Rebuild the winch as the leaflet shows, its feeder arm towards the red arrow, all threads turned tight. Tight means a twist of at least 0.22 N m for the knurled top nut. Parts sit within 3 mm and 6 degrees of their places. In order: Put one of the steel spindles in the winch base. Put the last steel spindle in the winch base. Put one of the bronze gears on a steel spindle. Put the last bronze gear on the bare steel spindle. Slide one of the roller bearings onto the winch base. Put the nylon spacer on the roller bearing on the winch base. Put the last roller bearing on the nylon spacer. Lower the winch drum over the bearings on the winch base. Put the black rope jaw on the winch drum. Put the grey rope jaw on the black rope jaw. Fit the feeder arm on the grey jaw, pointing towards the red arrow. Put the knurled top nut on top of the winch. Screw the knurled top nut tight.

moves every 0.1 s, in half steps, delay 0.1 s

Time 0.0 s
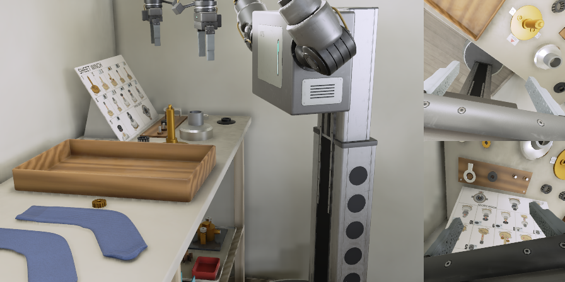C516 R445540715500600500522500403110e506463735 L494542614500600500478500597110e513456553

hold
B500500502
B500500506
B500500512
B500500519
B500500526
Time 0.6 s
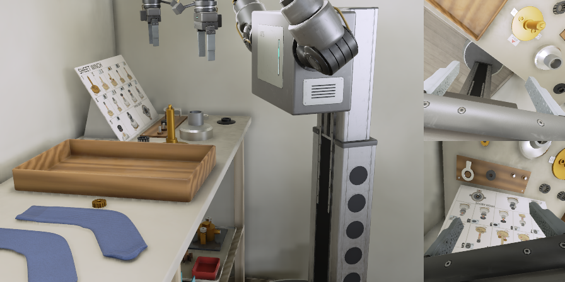C516 R443540713500600500525500403110e504463734 L494542613500600500475500597110e514456552

R499500496 B500500532
L500500498 B500500537
B500500543
L502500498 B500500549
R500498498 B500500554
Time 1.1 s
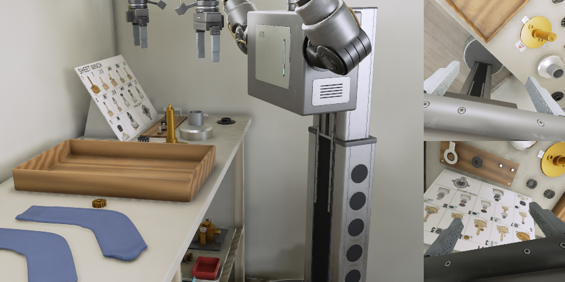C516 R431540692500600500539500408110e487463722 L496542601500600500461500592110e525456544

B500500559
B500500564
B500500568
B500500572
R502500498 B500500576
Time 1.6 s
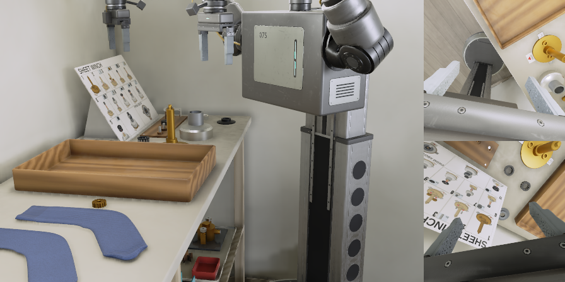C516 R418540657500600500559500419110e466462699 L503542584500600500441500581110e544456535

B500500578
B500500582
B500500585
B500500586
B500500588
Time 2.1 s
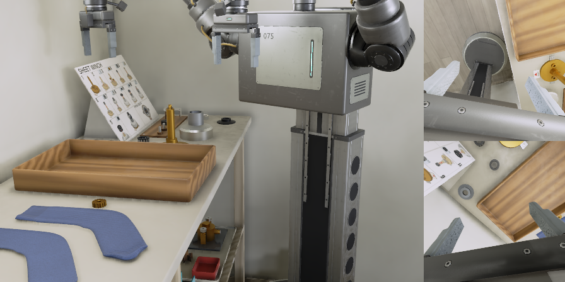C516 R415540610500600500580500440110e448462665 L517542565500600500420500560110e571456530

B500500589
L502500500 B500500590
B500500589
B500500590
B500500590
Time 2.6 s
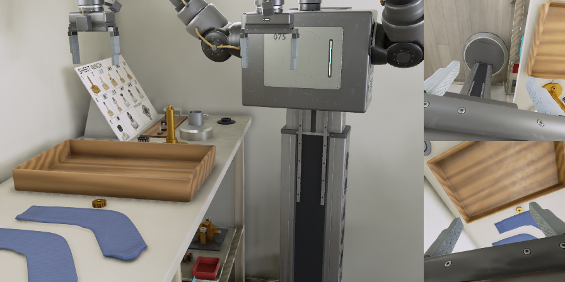C516 R425540565500600500594500465110e441462631 L536543551500600500406500535110e594456532

B500500589
B500500587
B500500583
B500500582
B500500579
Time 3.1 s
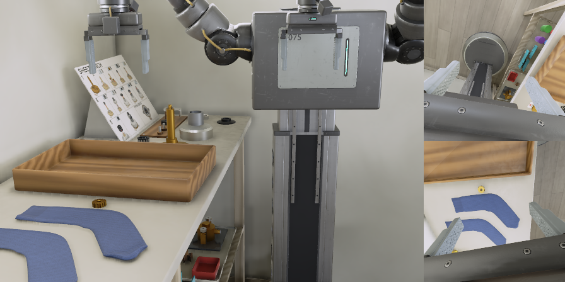C516 R449540522500600500600500496110e444462590 L559543543500600500400500504110e621456544

B500500576
B500500571
B500500568
B500500563
B500500558
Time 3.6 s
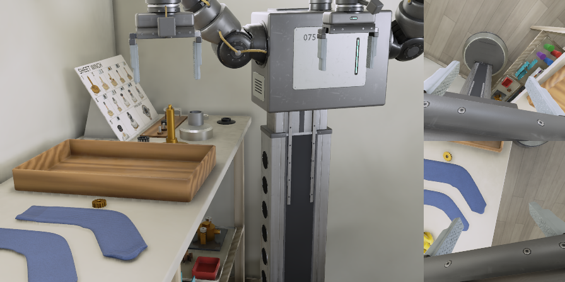C516 R482540492500600500597500524110e461462552 L582543542500600500403500476110e643456562

R498500500 B500500553
B500500547
L498498500 B500500543
B500500536
R498498502 B500500531
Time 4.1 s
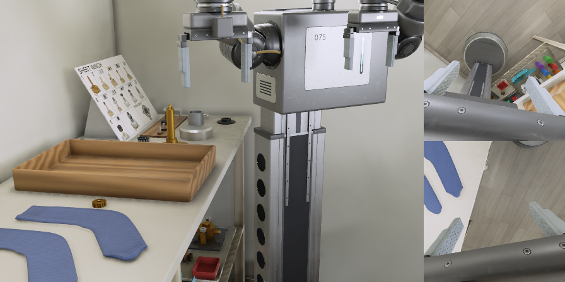C516 R505540478500600500592500540110e474462534 L595542545500600500408500460110e651456575

B500500525
B500500519
R498500500 B500500512
L498500500
B504500501
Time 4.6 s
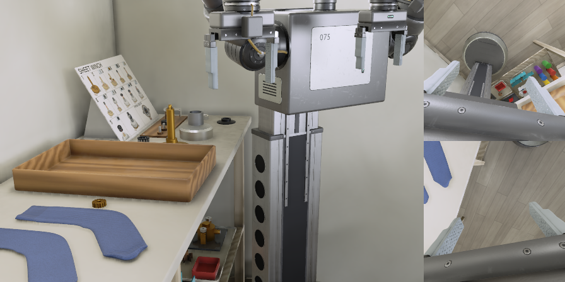C516 R513540475500600500589500546110e479462528 L599542547500600500411500454110e654456579

R498500500 B513500499
B525500499
B537500500
B547500500
B555500500
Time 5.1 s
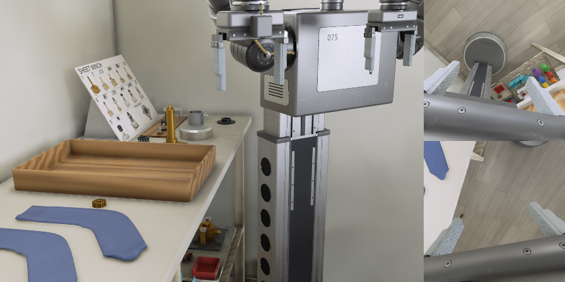C516 R518539465500600499589500546110e483463520 L604542537500600500411500454110e658456571

B561500499
B566500500
B568500500
B570500500
B568500499
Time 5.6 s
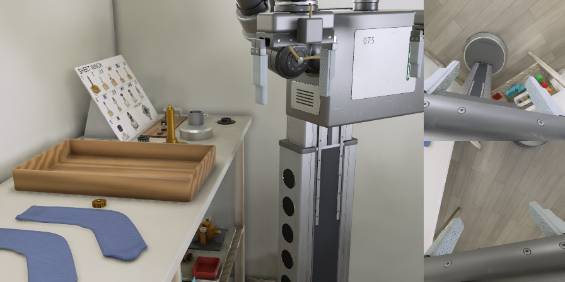C516 R535540432500600500589500545110e500463486 L621542504500600500411500455110e675456537

R500500502 B566500499
B560500500
B553500500
B543500500
B533500500
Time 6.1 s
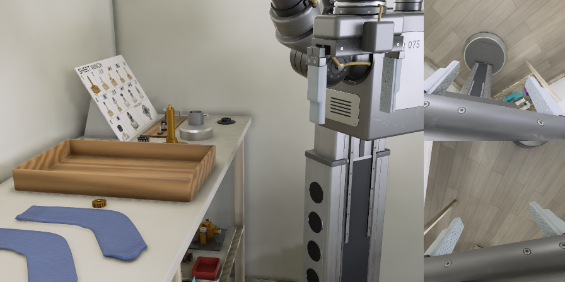C516 R548540405500600500589500545110e514463459 L634543477500600500411500455110e689456510

B522500500
B511500500
B502500497
B499500491
B499500483
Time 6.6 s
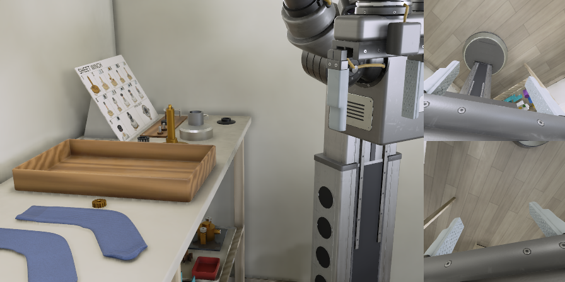C516 R549540401500600500590500544110e515463455 L636542472500600500410500456110e691456504

B500500475
R499502496 B500500468
R498502498 B500500460
L498500500 B500500453
R497498505 B500500447
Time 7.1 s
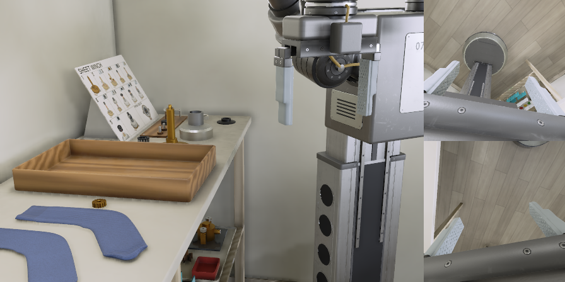C516 R534540408500600500594500535110e508463464 L628542469500600500406500465110e687456497

B500500441
B500500435
R500500500 L500500500 B500500430
B500500425
B500500421
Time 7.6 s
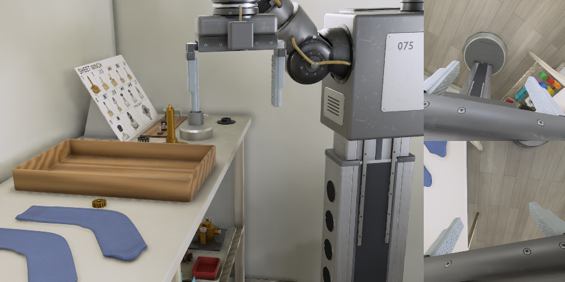C516 R501540432500600500599500510110e489463495 L608542468500600500401500490110e671456478

B500500419
B500500416
R500498502 L500500500 B500500413
B500500412
B500500411
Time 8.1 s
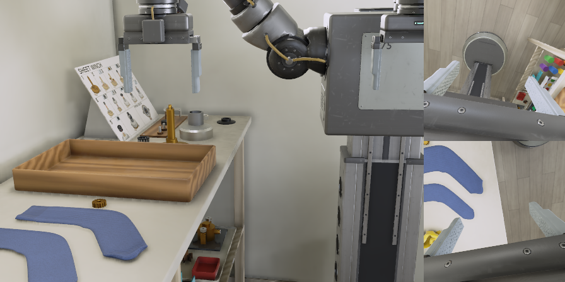C516 R472540471500600500598500480110e479463534 L584542472500600500402500520110e647456464

B500500411
B500500413
R502500500 B500500413
B500500415
B500500418
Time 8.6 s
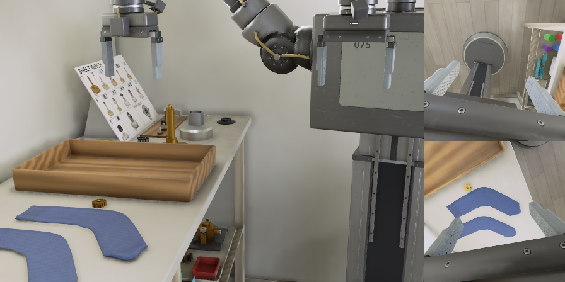C516 R455540517500600500587500450110e481463576 L562542484500600500413500550110e620456457

B500500423
B500500427
R502498498 B500500431
B500500436
B500500442
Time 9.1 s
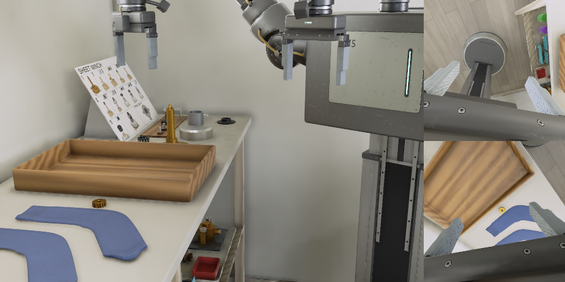C516 R453540558500600500571500430110e493463608 L548542499500600500429500570110e596456457

B500500449
L502500498 B500500457
R501500496 B500500463
B500500470
B500500477
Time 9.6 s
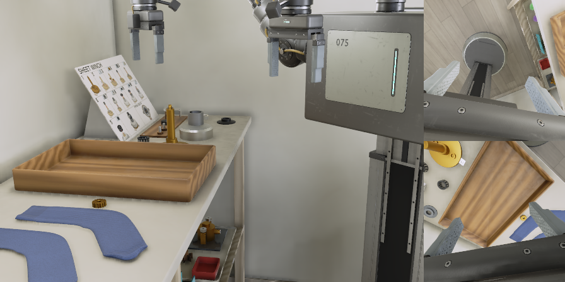C516 R456540582500600500560500420110e503463625 L541542509500600500440500580110e583456460

B500500485
R500498498 L502500498
hold
hold
R502500498
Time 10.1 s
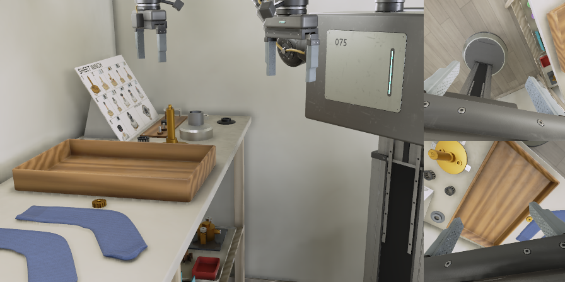C516 R457540586500600500558500418110e506463627 L540543511500600500442500582110e580456461

hold
L500498502
hold
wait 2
R500502500 L500502500
R500510500e500510500 L500510500e500510500
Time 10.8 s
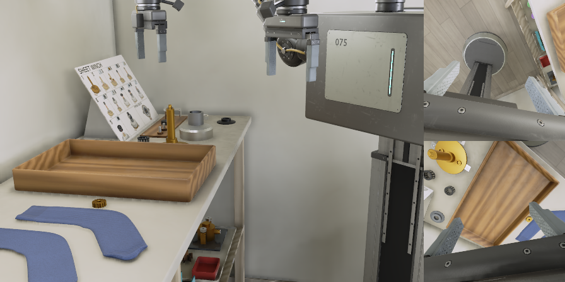C516 R457540586500600500558500418110e505463627 L540542511500600500442500582110e581456461

R500522500e500522500 L500522500e500524500
R500536500e500536500 L500536500e500538500
R500548500e498546502 L500548500e498544498
R500556500e496550503 L502556500e496550499
R500554500e496550503 L500554500e496550499
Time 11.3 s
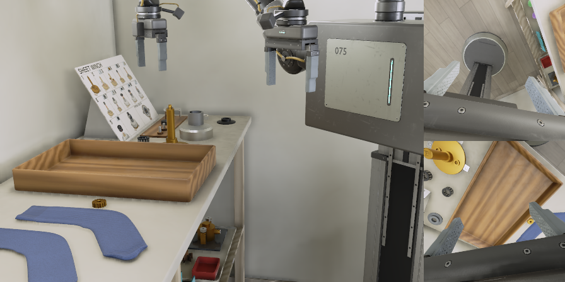C516 R457548586500600500558500418110e505472628 L540551511500600500442500582110e580465461

R502546500e500546500 L500548500e498546498
R502542498e500544500 L500544500e500544500
R502542498e500544500 L502544500e500544500
R500544500e500544500 L502544500e500544500
R500542500e502542500 L500540500e502544500
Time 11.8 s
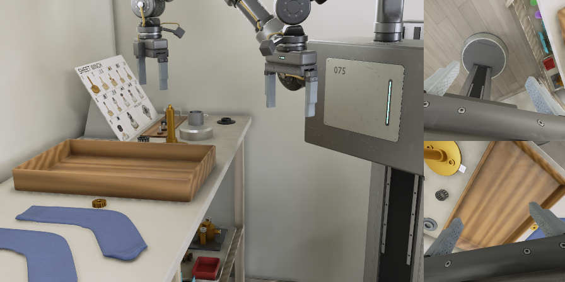C516 R457560586500600500558500418110e505483628 L540563511500600500442500582110e579477461

R500542500e502544500 L500542500e502544500
R500542500e500546500 L500544500e502544500
R502546500e500546500 L500546498e500546500
R500544500e500544500 L500544500e500544500
R500542500e502542500 L500542500e502544500
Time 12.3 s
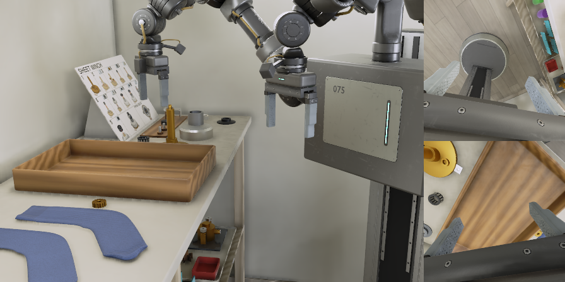C516 R457572586500600500558500418110e505495628 L540574511500600500442500582110e580488461

R500532500e504540497 L500532500e506540501
R502520500e505528495 L500520500e508528501
L502506500
hold
hold
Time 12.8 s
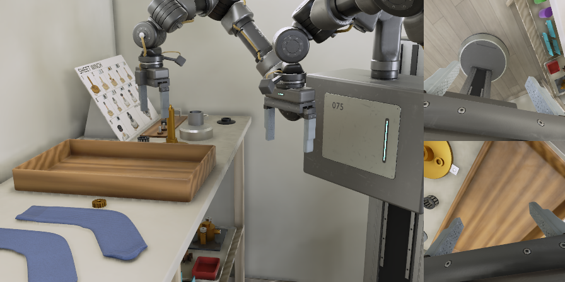C516 R457577586500600500558500418110e506500627 L540580511500600500442500582110e581494461

hold
hold
hold
R498502502500502498500
R490510514499506494500
